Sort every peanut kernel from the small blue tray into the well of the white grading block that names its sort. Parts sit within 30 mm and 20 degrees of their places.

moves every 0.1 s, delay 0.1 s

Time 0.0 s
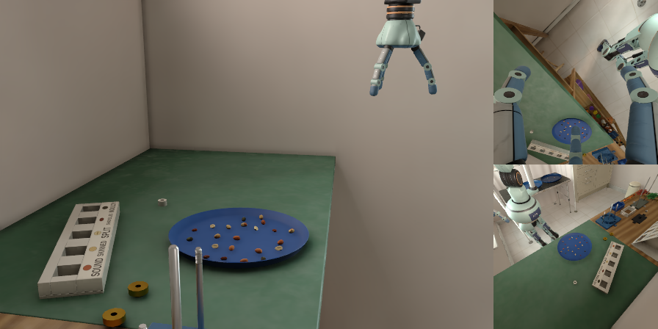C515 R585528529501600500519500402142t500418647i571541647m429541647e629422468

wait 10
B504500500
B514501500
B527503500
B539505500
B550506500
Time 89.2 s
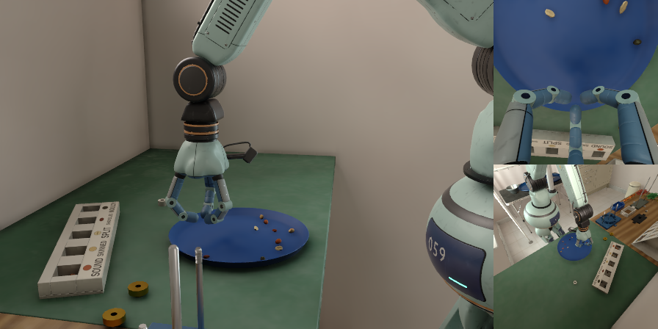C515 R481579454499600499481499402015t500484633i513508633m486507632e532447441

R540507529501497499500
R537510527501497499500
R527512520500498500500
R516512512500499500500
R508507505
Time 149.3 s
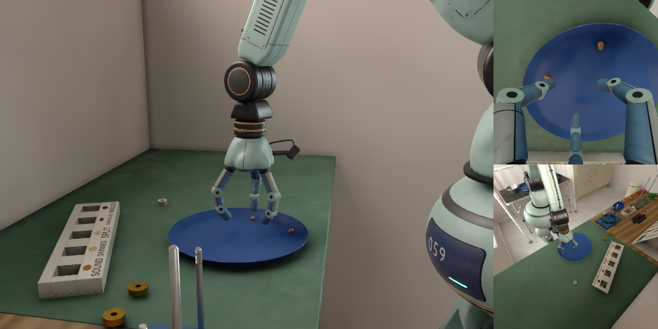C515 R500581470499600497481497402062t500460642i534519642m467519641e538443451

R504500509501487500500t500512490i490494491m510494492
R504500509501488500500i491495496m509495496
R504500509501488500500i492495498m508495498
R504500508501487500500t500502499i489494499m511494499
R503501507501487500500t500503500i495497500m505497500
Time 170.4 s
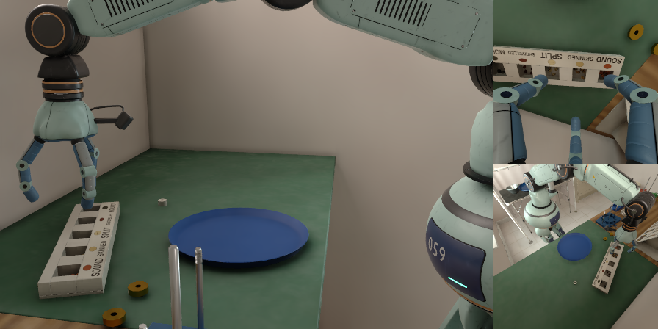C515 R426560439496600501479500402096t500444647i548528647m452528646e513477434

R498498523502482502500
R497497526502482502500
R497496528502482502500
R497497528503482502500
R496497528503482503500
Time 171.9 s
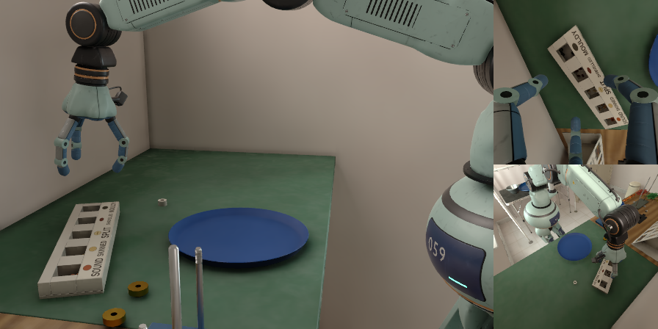C515 R423556471485599503560512421096t500444647i548528647m452528646e515477449

hold
hold
hold
hold
hold
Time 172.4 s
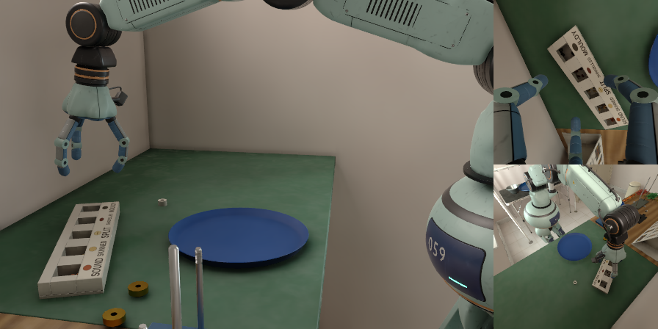C515 R423556471485599503559512420096t500444647i548528647m452528646e515477449

hold
hold
hold
hold
hold
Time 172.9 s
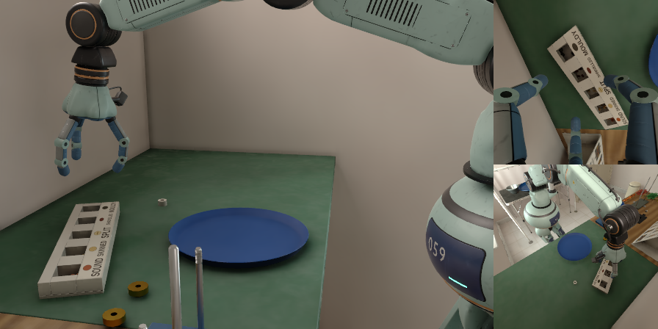C515 R423556471485599503559512420096t500444647i548528647m452528646e515477449

done
